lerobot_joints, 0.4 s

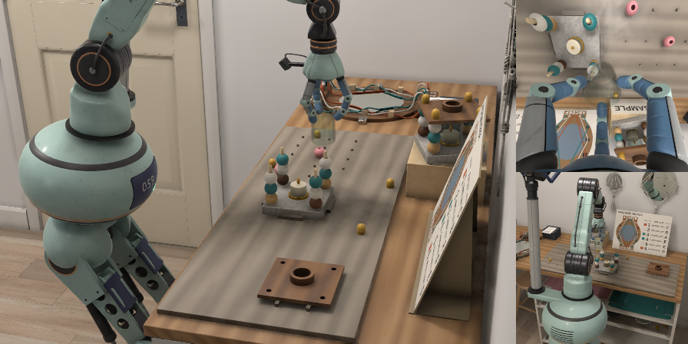R joints -8 21 97 -2 53 -50, 485 72 993, 0 0 -100, 51 86 0, 50, tips 0 -34 146, 29 17 146, -28 16 145. Torso joints 268. Base. Camera 832 -1617 1640, -26 87 -42, 96 27 -3
{"j1.pos": -8.4, "j2.pos": 21.3, "j3.pos": 97.2, "j4.pos": -1.7, "j5.pos": 53.2, "j6.pos": -50.2, "grip.pos": 35, "thumb_x.pos": 0.0, "thumb_y.pos": -33.7, "thumb_z.pos": 145.7, "index_x.pos": 28.7, "index_y.pos": 17.0, "index_z.pos": 145.6, "middle_x.pos": -27.7, "middle_y.pos": 16.0, "middle_z.pos": 145.5, "t1.pos": 268.2, "forward.pos": 0.0, "left.pos": 0.0, "turn_left.pos": 0.0}

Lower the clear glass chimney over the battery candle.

{"j1.pos": -0.3, "j2.pos": 16.1, "j3.pos": 106.3, "j4.pos": -0.4, "j5.pos": 49.7, "j6.pos": -59.0, "grip.pos": 25, "thumb_x.pos": 0.0, "thumb_y.pos": -23.3, "thumb_z.pos": 142.7, "index_x.pos": 16.1, "index_y.pos": 9.0, "index_z.pos": 141.5, "middle_x.pos": -17.0, "middle_y.pos": 10.1, "middle_z.pos": 141.6, "t1.pos": 268.2, "forward.pos": 0.0, "left.pos": 0.0, "turn_left.pos": 0.0}
